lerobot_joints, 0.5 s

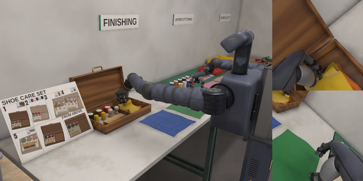R joints 108 92 -99 133 -107 67 -141, 425 -344 142, 1 0 -100, 100 10 1, 51, tips 15 14 124, 23 80 125, 6 80 125, -10 40 66, -22 39 60. L joints 85 7 -90 43 65 -61 44, 751 69 46, -7 0 -100, -100 -2 7, 0, tips 14 -38 124, 24 -47 125, 6 -49 126, -10 -43 56, -22 -42 51. Torso joints 597. Base. Camera -308 1199 680, 61 -72 -33, -76 -65 3
{"right_j1.pos": 107.7, "right_j2.pos": 92.5, "right_j3.pos": -98.8, "right_j4.pos": 133.0, "right_j5.pos": -106.9, "right_j6.pos": 66.6, "right_j7.pos": -141.3, "right_grip.pos": 53, "right_thumb_x.pos": 15.1, "right_thumb_y.pos": 14.3, "right_thumb_z.pos": 124.4, "right_index_x.pos": 23.3, "right_index_y.pos": 79.8, "right_index_z.pos": 125.4, "right_middle_x.pos": 5.9, "right_middle_y.pos": 80.0, "right_middle_z.pos": 125.3, "right_ring_x.pos": -9.9, "right_ring_y.pos": 39.8, "right_ring_z.pos": 66.5, "right_little_x.pos": -21.6, "right_little_y.pos": 39.3, "right_little_z.pos": 59.9, "left_j1.pos": 85.2, "left_j2.pos": 7.5, "left_j3.pos": -89.9, "left_j4.pos": 43.4, "left_j5.pos": 64.9, "left_j6.pos": -60.8, "left_j7.pos": 43.9, "left_grip.pos": 0, "left_thumb_x.pos": 13.8, "left_thumb_y.pos": -38.1, "left_thumb_z.pos": 123.8, "left_index_x.pos": 23.9, "left_index_y.pos": -47.2, "left_index_z.pos": 124.7, "left_middle_x.pos": 6.4, "left_middle_y.pos": -49.0, "left_middle_z.pos": 125.8, "left_ring_x.pos": -9.7, "left_ring_y.pos": -42.7, "left_ring_z.pos": 56.0, "left_little_x.pos": -21.9, "left_little_y.pos": -42.0, "left_little_z.pos": 50.7, "t1.pos": 597.2, "forward.pos": 0.0, "left.pos": 0.0, "turn_left.pos": 0.0}

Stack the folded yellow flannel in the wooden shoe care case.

{"right_j1.pos": 107.7, "right_j2.pos": 92.5, "right_j3.pos": -98.8, "right_j4.pos": 133.0, "right_j5.pos": -106.9, "right_j6.pos": 66.6, "right_j7.pos": -141.4, "right_grip.pos": 53, "right_thumb_x.pos": 15.2, "right_thumb_y.pos": 14.2, "right_thumb_z.pos": 124.4, "right_index_x.pos": 23.3, "right_index_y.pos": 79.8, "right_index_z.pos": 125.4, "right_middle_x.pos": 5.9, "right_middle_y.pos": 80.1, "right_middle_z.pos": 125.2, "right_ring_x.pos": -10.0, "right_ring_y.pos": 39.9, "right_ring_z.pos": 66.5, "right_little_x.pos": -21.4, "right_little_y.pos": 39.3, "right_little_z.pos": 60.0, "left_j1.pos": 84.8, "left_j2.pos": 7.8, "left_j3.pos": -90.1, "left_j4.pos": 44.5, "left_j5.pos": 64.3, "left_j6.pos": -60.7, "left_j7.pos": 44.9, "left_grip.pos": 0, "left_thumb_x.pos": 20.0, "left_thumb_y.pos": -74.1, "left_thumb_z.pos": 105.0, "left_index_x.pos": 17.6, "left_index_y.pos": -30.2, "left_index_z.pos": 116.4, "left_middle_x.pos": 3.6, "left_middle_y.pos": -29.4, "left_middle_z.pos": 113.2, "left_ring_x.pos": -9.8, "left_ring_y.pos": -42.9, "left_ring_z.pos": 55.9, "left_little_x.pos": -21.6, "left_little_y.pos": -42.0, "left_little_z.pos": 50.6, "t1.pos": 597.2, "forward.pos": -0.1, "left.pos": 0.0, "turn_left.pos": 0.0}
